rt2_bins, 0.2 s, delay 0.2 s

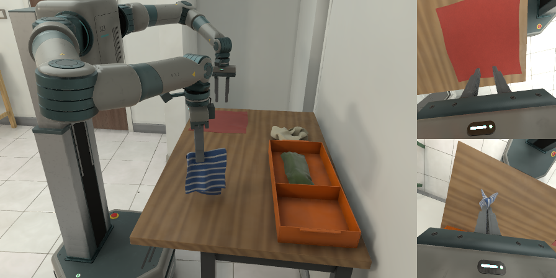R 496 -313 156, 2 0 -100, -24 97 0, 3. L 487 389 82, 0 -5 -100, -100 0 0, 36. Base. Camera 639 -1117 625, -13 88 -45, 99 14 -1

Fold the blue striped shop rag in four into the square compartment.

0 137 125 134 126 124 147 254 128 128 128 128 128 128 183 128 128 128
